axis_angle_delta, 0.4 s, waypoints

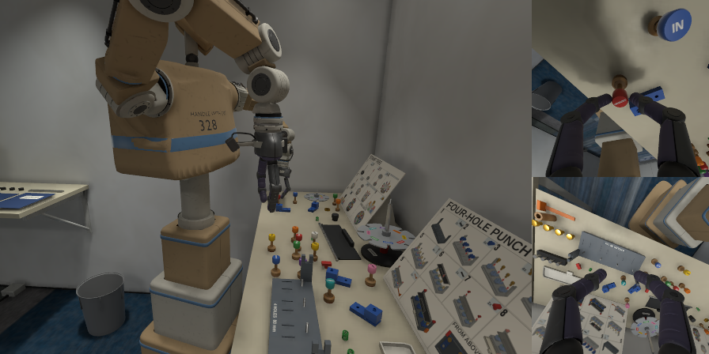R 345 -249 1089, 1 0 -100, -57 82 0, 40, tips 0 -29 146, 0 28 147. L 158 514 838, -6 -20 -98, 97 -26 0, 26, tips 0 22 145, 0 -20 145. Base. Camera 519 -790 1291, -30 92 -26, 95 32 1

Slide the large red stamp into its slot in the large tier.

right gripper: 4.0; index: 0.0 0.0 0.0
left position: 0.0 0.0 0.0; gripper: 2.1; thumb: 0.0 -0.3 0.1; index: 0.0 0.2 0.1
base: 0.0 0.0 0.0
